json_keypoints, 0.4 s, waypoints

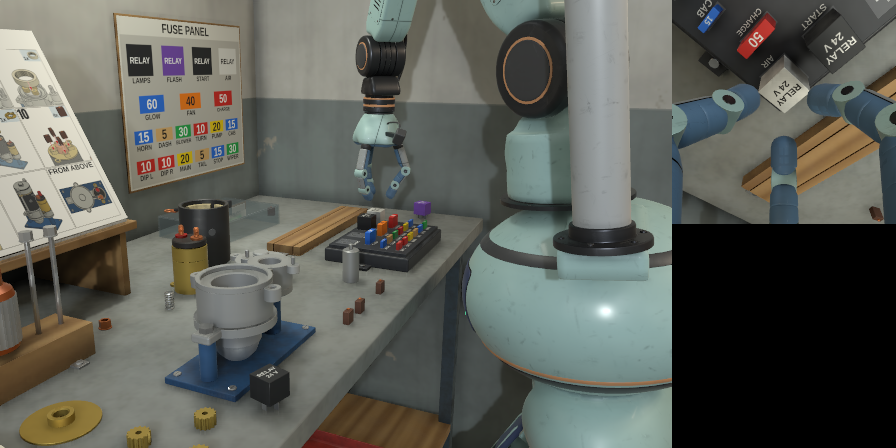R 313 -242 94, 1 0 -100, 96 27 1, 34, tips 0 -25 147, 22 12 147, -21 12 147. Base. Camera -97 827 329, 41 -88 -26, -91 -42 0
{"arm": {"points": [311.7, -241.5, 214.0, 286.7, -249.1, 93.9, 338.6, -234.4, 94.2], "thumb": [0.0, -25.3, 146.8], "index": [21.6, 12.3, 146.8], "middle": [-21.4, 12.3, 146.5]}, "base": [0.0, 0.0, 0.000]}

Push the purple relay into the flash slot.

{"arm": {"points": [284.1, -382.1, 205.0, 250.2, -407.4, 87.7, 309.4, -373.9, 83.1], "thumb": [0.0, -32.3, 146.8], "index": [27.6, 16.4, 146.9], "middle": [-27.5, 16.3, 146.5]}, "base": [-0.2, 0.0, 0.000]}
